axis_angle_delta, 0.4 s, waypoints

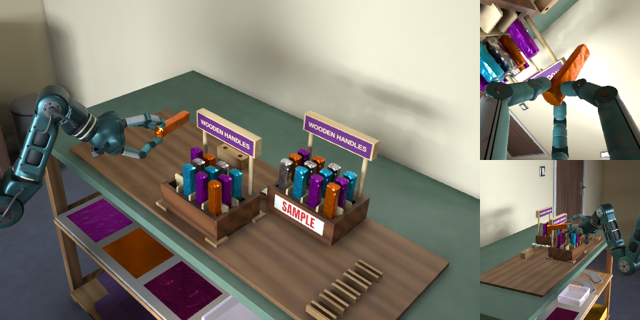R 539 75 222, 94 29 -20, 4 47 88, 21, tips 0 -22 151, 9 5 150, -20 12 151. Base. Camera 436 -1001 834, 23 80 -55, 96 -26 2

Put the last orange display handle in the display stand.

position: 0.0 -3.1 1.2; rotation: -0.79 -0.04 0.61 35.4; gripper: 0.6; thumb: -0.1 1.6 -0.8; index: -0.3 -0.3 -0.2; middle: 1.7 -1.9 -1.2
base: 0.0 0.0 0.0
